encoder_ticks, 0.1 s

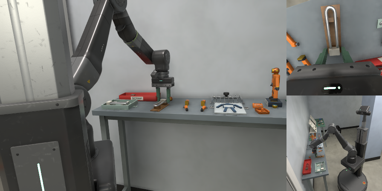R joints 43 43 78 0 58 -4, 409 -418 830, 0 0 -100, 63 77 0, 43. Torso joints 359. Base. Camera -561 -142 1064, 97 -17 -20, -18 -98 -7
2541,2541,2939,2049,2710,2001,43,359,0,0,2048

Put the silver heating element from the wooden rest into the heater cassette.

2542,2541,2939,2049,2711,2000,18,359,0,0,2048
